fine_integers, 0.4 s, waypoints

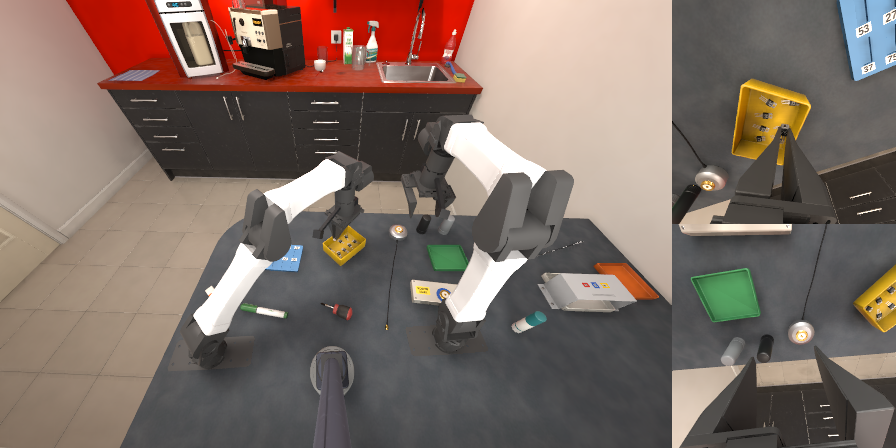R 360 -289 982, 11 -1 -99, -1 100 -1, 75. L 363 -27 889, 3 -2 -100, 70 71 0, 9. Camera -82 -4 1462, 65 -4 -75, -5 -100 0
35987,-28940,98180,-195,30321,-214,7500,36252,-2688,88870,11784,28750,-193,893

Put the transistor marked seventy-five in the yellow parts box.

35916,-28927,98129,-104,30345,-216,7500,35817,-2406,85298,11708,29452,232,525
